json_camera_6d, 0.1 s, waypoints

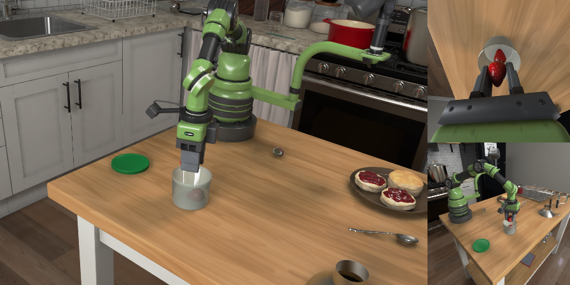R -45 41 932, -9 89 44, 22 -41 88, 29. Camera 547, 9 -90 -44
{"arm": {"position": [-0.045, 0.041, 0.932], "rotation": [-0.971, -0.175, 0.163, 0.222, -0.411, 0.884], "gripper": 0.029}}

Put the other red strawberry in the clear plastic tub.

{"arm": {"position": [-0.049, 0.049, 0.937], "rotation": [-0.971, -0.173, 0.168, 0.226, -0.409, 0.884], "gripper": 0.028}}
